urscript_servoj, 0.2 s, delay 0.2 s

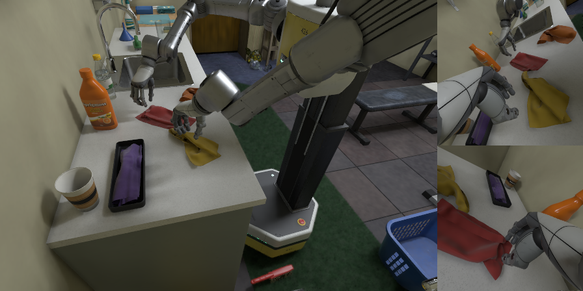R joints 76 64 -90 105 77 -30 15, 685 -198 983, 2 2 -100, 65 76 3, 32, tips 15 27 134, 25 75 136, 6 75 135, -11 75 131. L joints 109 69 -136 126 20 -7 76, 552 156 1052, 4 -4 -100, -55 84 -6, 30, tips 15 -27 134, 25 -74 135, 6 -74 135, -11 -74 131. Torso joints 789. Base. Camera 641 734 1505, -23 -72 -66, -96 28 3
servoj([1.3199, 1.1118, -1.5787, 1.8293, 1.3441, -0.5150, 0.2533]) # right
rq_move(176) # right
set_thumb([0.015, 0.027, 0.134]) # right
set_index([0.025, 0.075, 0.136]) # right
set_middle([0.006, 0.075, 0.135]) # right
set_ring([-0.011, 0.075, 0.131]) # right
servoj([1.9065, 1.2094, -2.3706, 2.1995, 0.3526, -0.1268, 1.3264]) # left
rq_move(180) # left
set_thumb([0.015, -0.027, 0.134]) # left
set_index([0.025, -0.074, 0.135]) # left
set_middle([0.006, -0.074, 0.135]) # left
set_ring([-0.011, -0.074, 0.131]) # left
set_torso([0.789])
set_base([0.000, 0.000, 0.0000])

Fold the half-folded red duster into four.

servoj([1.2532, 1.0627, -1.5879, 1.7744, 1.3006, -0.4703, 0.2297]) # right
set_thumb([0.015, 0.026, 0.134]) # right
set_middle([0.006, 0.074, 0.136]) # right
servoj([1.9304, 1.2299, -2.4546, 2.1276, 0.3421, 0.0341, 1.2366]) # left
rq_move(181) # left
set_torso([0.787])
set_base([0.000, 0.000, 0.0002])
